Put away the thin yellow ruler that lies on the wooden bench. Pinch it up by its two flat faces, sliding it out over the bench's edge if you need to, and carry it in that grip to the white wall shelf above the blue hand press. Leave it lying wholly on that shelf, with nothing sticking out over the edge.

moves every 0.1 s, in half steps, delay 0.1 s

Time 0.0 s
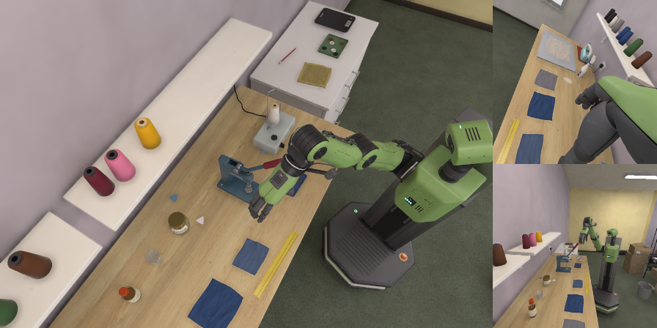C560 R518700332500600500422500438096t515488623i521606624m504606625r487607622e583700375

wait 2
Ri501500500r500489501
Ri502500500m501500500r500458494
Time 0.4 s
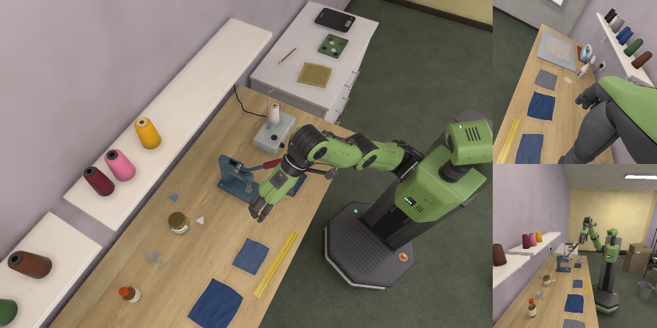C560 R518700332500600500422500438096t515488623i521606624m504606625r487606622e583700375

Rm502500500r502437467
Rm502500500r503452448
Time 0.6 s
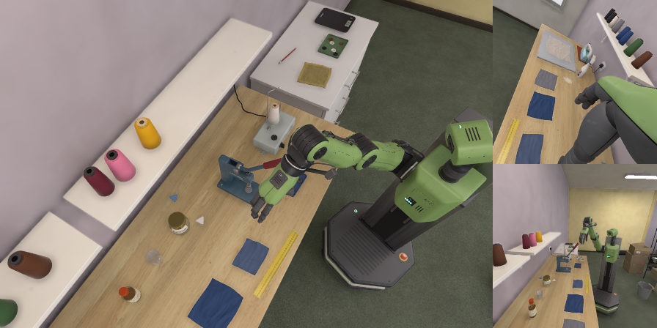C560 R518700332500600500422500438096t515488623i523605624m505606625r487574619e583700375

Ri501500500
Rr501497481
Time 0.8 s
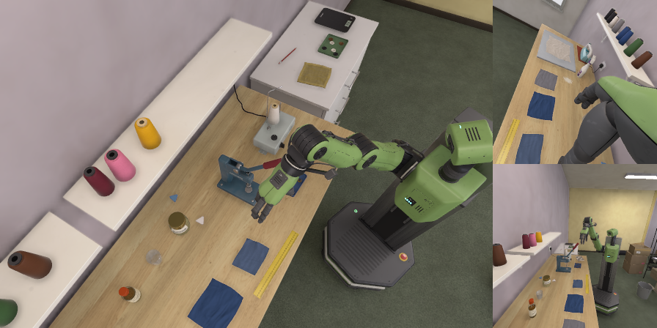C560 R518700332500600500422500438096t515488623i523606624m506606625r490540579e583700375

Rr500499493
Rr500500495
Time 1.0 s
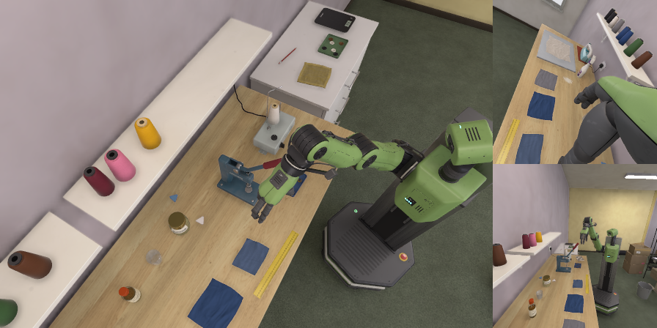C560 R518700332500600500422500438096t515488623i524605624m506606625r490539570e583700375

R500498500r500501497
R500492500e500494500
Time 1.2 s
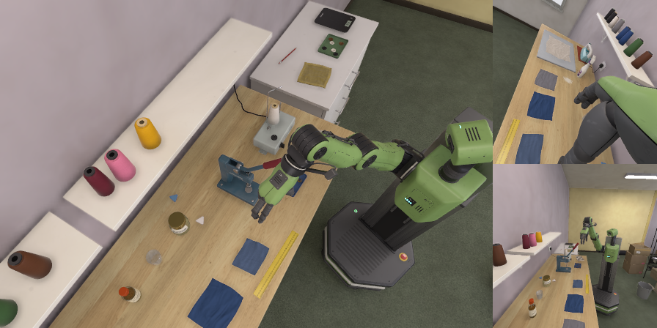C560 R518700332500600500422500438096t515488623i524605624m506606625r490540567e583700375

R500486500e500486500
R500478500e500478500
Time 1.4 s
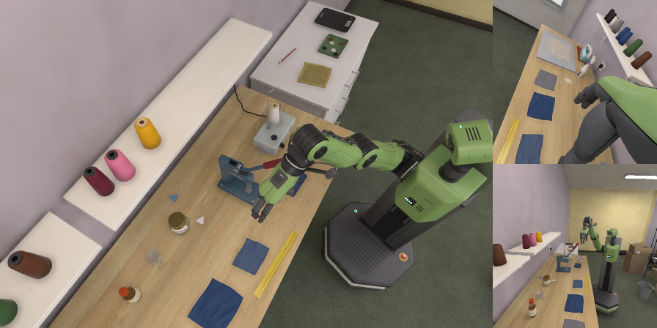C560 R518699332500600500422500438096t515488623i524605624m506606625r490540566e583699375

R500472500e500472500
R500464500e500464500
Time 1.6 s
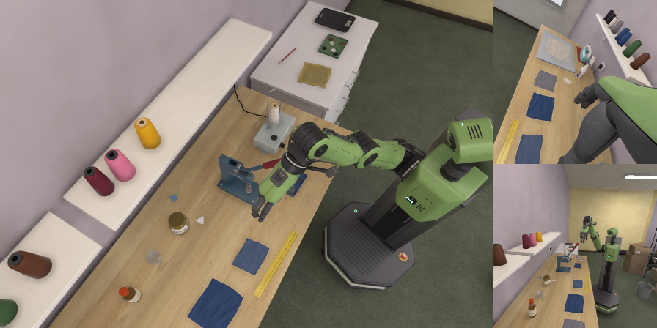C560 R518697332500600500422500438096t515488623i524605624m506606625r490540566e583697375

R500458500e500458500
R499452498e503452501
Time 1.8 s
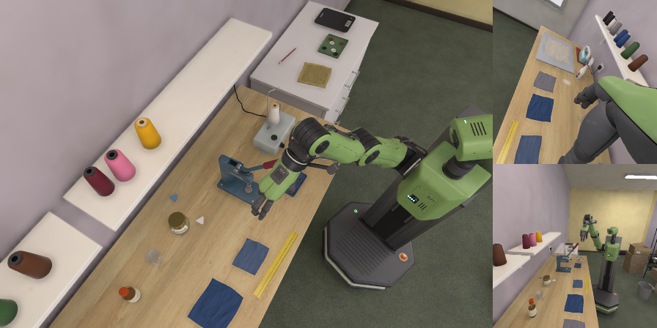C560 R518693332500600500422500438096t515488623i524605624m506606625r490540566e583694375

R499446498e503448503
R500442500e505448503
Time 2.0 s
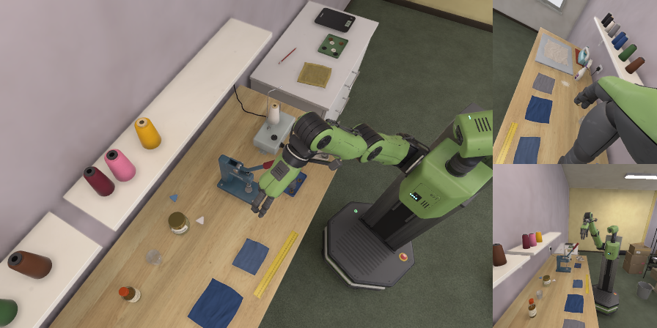C560 R518688332500600500422500438096t515488623i524605624m506606625r490540566e583689375

R500442500e503450501
R499446498e503452501
